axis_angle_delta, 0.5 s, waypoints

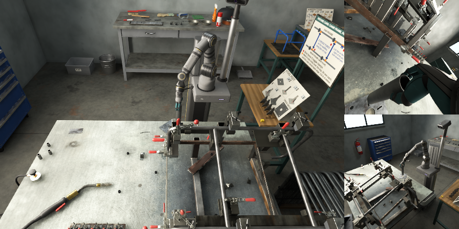R 373 -238 240, 0 1 -100, 96 -29 0, 30, tips 14 17 104, 18 61 105, 4 59 105. Base. Camera 1550 -329 1198, -76 3 -66, 1 100 3

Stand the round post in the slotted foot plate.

position: -3.3 -3.7 -5.6; rotation: -0.01 0.00 -1.00 7.2; gripper: 1.5; thumb: 0.3 2.8 -0.9; index: -0.2 -2.0 -0.6; middle: 0.0 -0.9 -0.3
base: 0.0 0.0 0.0
